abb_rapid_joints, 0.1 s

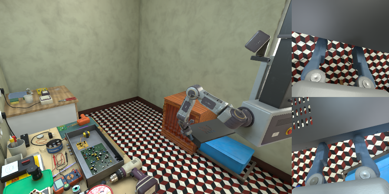R joints 95 55 43 83 22 -45 38, 377 -257 28, -6 69 -72, 100 8 -1, 45. L joints 118 25 -12 108 -27 -18 73, 336 252 31, 4 -48 -88, -100 -8 0, 45. Torso joints 387. Base. Camera -466 930 758, 87 -32 -38, -33 -94 4
T_ROB_R: MoveAbsJ [94.6,54.9,43.4,83.4,22.5,-45.5,37.7], vmax, fine, tool0;
T_ROB_R: g_MoveTo 45.2;
T_ROB_L: MoveAbsJ [118.5,25.2,-12.4,107.9,-27.2,-17.9,72.9], vmax, fine, tool0;
T_ROB_L: g_MoveTo 45.1;
Set_torso [386.7];
Set_base [0.0,0.0,0.0];

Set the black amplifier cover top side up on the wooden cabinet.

T_ROB_R: MoveAbsJ [94.1,54.4,44.1,83.7,21.9,-45.6,38.3], vmax, fine, tool0;
T_ROB_R: g_MoveTo 45.0;
T_ROB_L: MoveAbsJ [118.2,25.1,-11.3,107.9,-27.8,-17.6,73.6], vmax, fine, tool0;
T_ROB_L: g_MoveTo 45.0;
Set_base [55.0,25.8,-3.3];
